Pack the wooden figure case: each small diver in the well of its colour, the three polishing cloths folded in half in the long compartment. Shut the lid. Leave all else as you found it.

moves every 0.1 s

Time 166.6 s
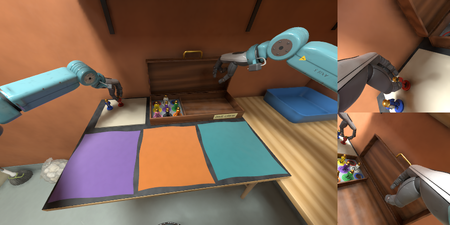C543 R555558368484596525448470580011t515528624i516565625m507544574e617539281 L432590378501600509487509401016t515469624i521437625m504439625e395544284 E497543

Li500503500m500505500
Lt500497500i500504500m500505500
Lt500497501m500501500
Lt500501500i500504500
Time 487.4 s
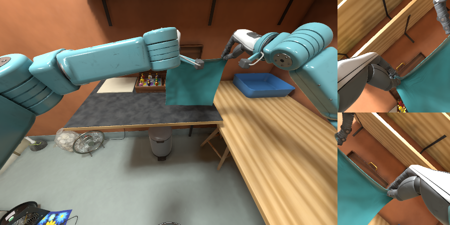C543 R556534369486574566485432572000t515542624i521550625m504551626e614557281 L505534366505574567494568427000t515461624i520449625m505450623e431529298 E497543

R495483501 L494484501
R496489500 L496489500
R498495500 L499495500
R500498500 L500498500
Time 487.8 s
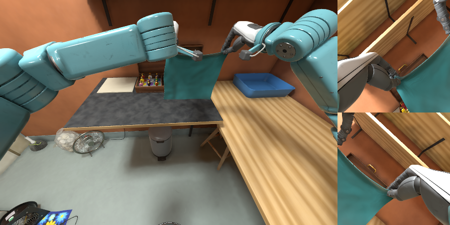C543 R555530370486573567485432572000t515542624i521550625m504551626e612555284 L504530366505573568494568427000t515461624i520449625m505450623e429527298 E497543

hold
hold
hold
hold
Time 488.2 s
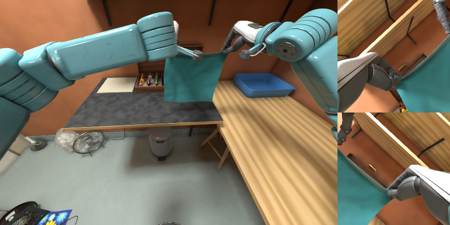C543 R555530369486573567485432572000t515542624i521550625m504551626e612554284 L504530366505573568494568427000t515461624i520449625m505450623e429526298 E497543

hold
hold
hold
hold
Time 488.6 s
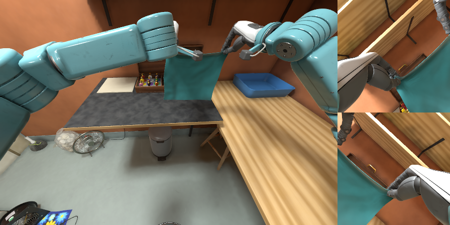C543 R555530369486573567485432572000t515542624i521550625m504551626e612554284 L504530366505573568494568427000t515461624i520449625m505450623e429526298 E497543

hold
B505500500
B515500500
B528500500
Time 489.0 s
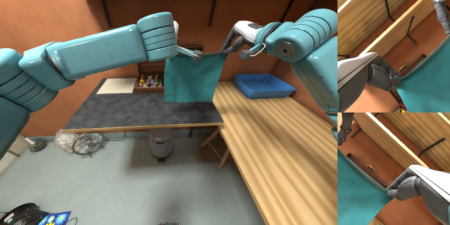C543 R555530370486573567485432572000t515542624i521550625m504551626e612555283 L504530366505573568494568427000t515461624i520449625m505450623e429527297 E497543

B540500500
B549500500
B556500500
B561500500
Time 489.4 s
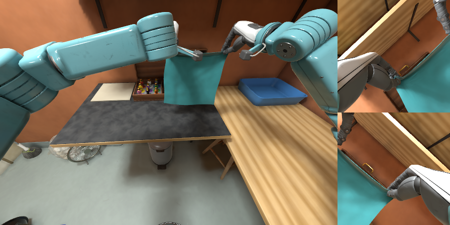C543 R555530370486573567485432572000t515542624i521550625m504551626e613555281 L504530366505573568494568427000t515461624i520449625m505450623e430527294 E497543

B564500500
B564500500
B561500500
B555500500
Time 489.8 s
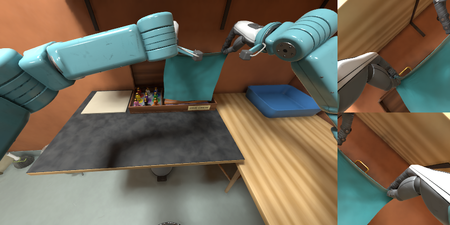C543 R555530369486573567485432572000t515542624i521550625m504551626e613554281 L504530366505573568494568427000t515461624i520449625m505450623e430526294 E497543

B547500500
B538500500
B527500500
B515500500
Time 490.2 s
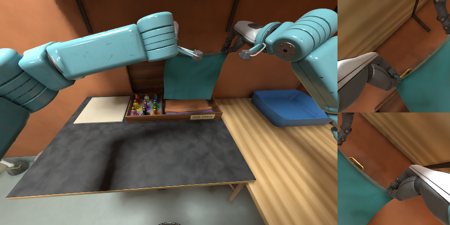C543 R555531369486573566485432572000t515542624i521550625m504551626e612554283 L504530366505573568494568427000t515461624i520449625m505450623e430526296 E497543

R500499498
hold
hold
hold
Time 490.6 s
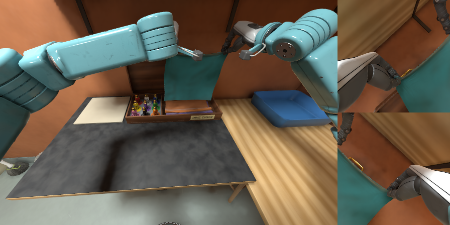C543 R555530370486573567485432572000t515542624i521550625m504551626e612555284 L504530366505573568494568427000t515461624i520449625m505450623e429526298 E497543

hold
hold
hold
hold
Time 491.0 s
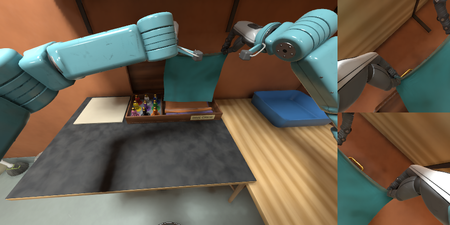C543 R555530370486573567485432572000t515542624i521550625m504551626e612555284 L504530366505573568494568427000t515461624i520449625m505450623e429527298 E497543

R500501502499500500500 L500501502499500500500
R500501504 L500501504498500500500
R500502507497500499500 L500502508497500500500
R500503510496500499500 L500503510496500500500
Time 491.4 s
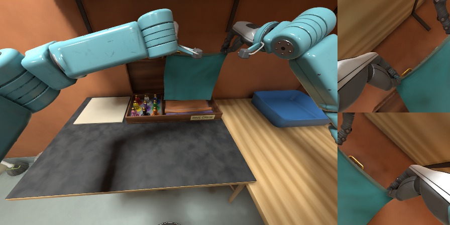C543 R555531372487575564485434574000t515542624i521550625m504551626e611554285 L504531368505575565494566425000t515461624i520449625m505450623e430527298 E497543

R500503513495500499500 L499504512495500501500
R500504514495500499500 L499504514495500501500
R500504514495500499500 L500504514495500500500
R500504513495500499500 L500504514495500500500
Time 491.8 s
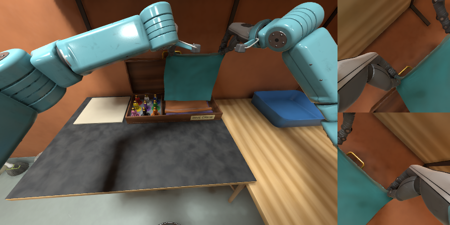C543 R555533377488580559484440578000t515541624i521549625m504550625e608552288 L504533374505580559494560420000t515461624i520449625m505450623e433527298 E497543

R500503512495500499500 L500504513495500500500
R500503511496500499500 L500504511496500500500
R500503509497501499500 L500503509497500501500
R500502506498500499500 L499502506498500501500
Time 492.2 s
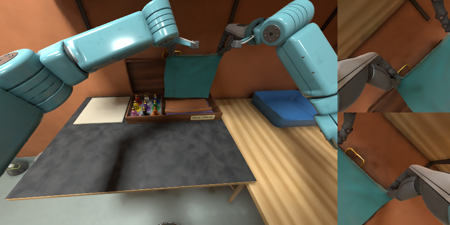C543 R555534381489583554484445582000t515541624i521549625m504550625e604550291 L503534378504584555493555417000t515461624i520449625m505450623e436527298 E497543

R501500503499500500500 L500500503
hold
hold
R500500500
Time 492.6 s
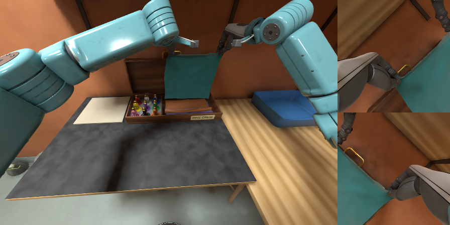C543 R555534382489584554484445582000t515542624i521549625m504550625e604550292 L504534378504584555493555417000t515461624i520449625m505450623e437527298 E497543

hold
hold
hold
R500500499 L499500499
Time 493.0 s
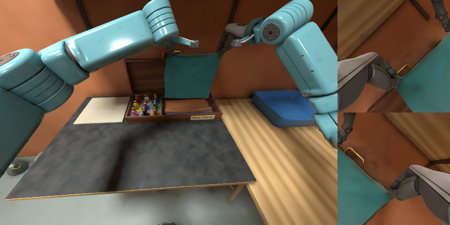C543 R555534382489584554484445582000t515542624i521549625m504550625e604550292 L504534378504584555493555417000t515461624i520449625m505450623e437527298 E497543

hold
hold
hold
hold
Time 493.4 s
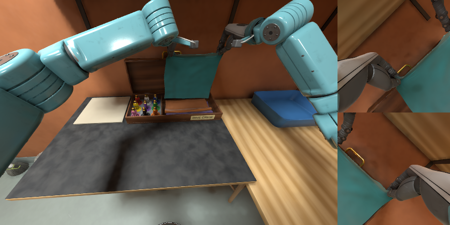C543 R555534381489584554484445582000t515542624i521549625m504550625e604550292 L503534378504584555493555417000t515461624i520449625m505450623e436527298 E497543

hold
hold
hold
hold
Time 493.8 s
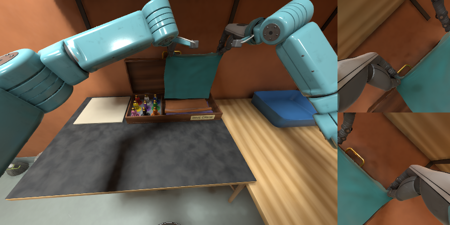C543 R555534381489584554484445582000t515542624i521549625m504550625e604550292 L503534378504584555493555417000t515461624i520449625m505450623e437527298 E497543

hold
hold
hold
hold
L500501500
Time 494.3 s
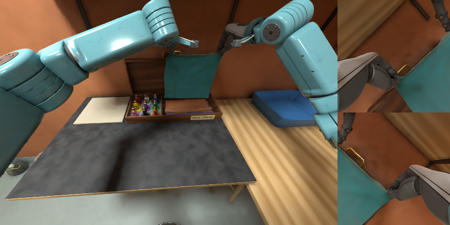C543 R555534381489584554484445582000t515542624i521549625m504550625e604550292 L503534378504584555493555417000t515461624i520449625m505450623e437527298 E497543

R500501501 L500502501499500500500
R499503501499500500500 L500503501
R499504502 L499504501
R499504502499500499500 L499506502499500500500
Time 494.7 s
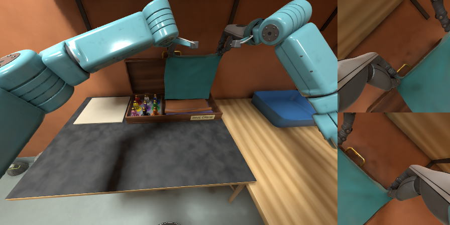C543 R555535382489584553484446583000t515542624i521549625m504550625e604550292 L503536378504584554493554416000t515461624i520449625m505450623e437527298 E497543

R499504502 L499507502
R499504502 L499507502499500500500
R499505502499500500500 L498507502e498500500
R499504502 L498507502499500500500
